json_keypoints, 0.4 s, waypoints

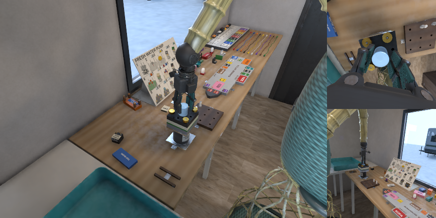R 569 89 209, 0 0 -100, -42 -91 0, 47. Base. Camera 193 676 744, 50 -60 -63, -77 -64 0
{"arm": {"points": [569.1, 89.9, 329.4, 583.5, 120.0, 209.3, 555.3, 58.8, 209.5]}, "base": [0.0, 0.0, 0.000]}

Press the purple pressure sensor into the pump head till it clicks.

{"arm": {"points": [569.3, 90.0, 343.5, 583.7, 120.2, 223.5, 555.5, 58.9, 223.6]}}
